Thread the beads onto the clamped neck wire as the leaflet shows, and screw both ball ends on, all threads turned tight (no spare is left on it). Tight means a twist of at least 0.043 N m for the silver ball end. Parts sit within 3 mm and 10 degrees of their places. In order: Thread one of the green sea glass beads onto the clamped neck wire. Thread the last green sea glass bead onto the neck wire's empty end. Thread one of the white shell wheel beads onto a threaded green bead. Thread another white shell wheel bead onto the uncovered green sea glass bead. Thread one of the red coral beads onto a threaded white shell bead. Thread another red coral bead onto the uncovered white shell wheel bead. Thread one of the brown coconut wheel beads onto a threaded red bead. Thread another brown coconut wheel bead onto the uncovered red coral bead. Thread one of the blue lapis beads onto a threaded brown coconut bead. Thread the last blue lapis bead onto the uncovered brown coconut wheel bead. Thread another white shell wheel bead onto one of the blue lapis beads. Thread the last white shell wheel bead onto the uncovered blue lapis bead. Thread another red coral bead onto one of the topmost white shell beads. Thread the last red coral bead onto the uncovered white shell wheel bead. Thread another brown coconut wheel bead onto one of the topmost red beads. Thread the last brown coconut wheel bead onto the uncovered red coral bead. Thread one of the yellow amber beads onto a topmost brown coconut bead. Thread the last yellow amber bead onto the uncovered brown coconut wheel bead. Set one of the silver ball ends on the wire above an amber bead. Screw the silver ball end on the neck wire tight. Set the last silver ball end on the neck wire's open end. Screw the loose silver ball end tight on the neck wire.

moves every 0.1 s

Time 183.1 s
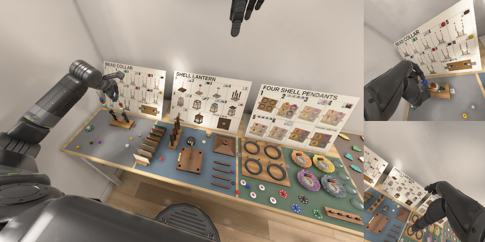C550 R528519336500600500525500597096t515488623i521606624m504606625r487607622l472604602e586502276 L417609379500600500518500402004t518467607i519441607m507455565r490457557l478459552e383582289 E515549

L500507498t500501500i500499500
L500504499t500501499
L501500499t500502499i500498499
L501497499t500503500i500498500
L501489499t499506500i499494500m500500501r500501501l500500501
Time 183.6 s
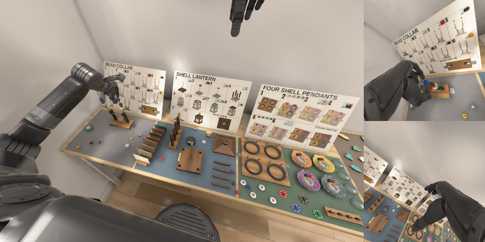C550 R528519336500600500525500597096t515488623i521606624m504606625r487607622l472604602e586502276 L417611379500600500518500402009t518470606i519438607m507455565r490457558l478459552e383582288 E515549

L501482498t499504500m500501505r500500503
L502474495m500500506r500502506l501503503
L503471490i499498500m500500506l501502505
L506477479500498500500m500500505r500500503
L509488469500495500500r500500502
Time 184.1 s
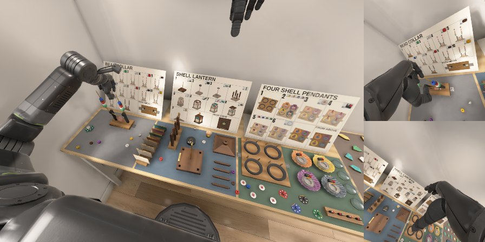C550 R528520336500600500525500597096t515488623i521606624m504606625r487607622l472604602e586502276 L418600373500600501520501402014t517474606i517433607m507456573r490459564l479461557e382579288 E515549

L511506461499491500500r500500502l500500502
L510523460499487500500
L508537464499486500500l500500502
L507544470500487500500r500500501
L505548475500488500500
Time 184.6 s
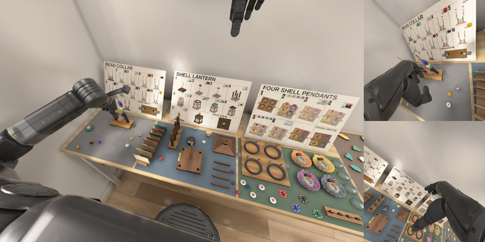C550 R528519336500600500525500597096t515488623i521606624m504606625r487607622l472604602e586502277 L422616356500600501541500409014t517474606i517432607m507456574r490459566l478461560e377579279 E515549

L504551477499489500500e500514487
L503551480499491500500
L503552480500493501500
L502550482500494501500
L502548483500496500500
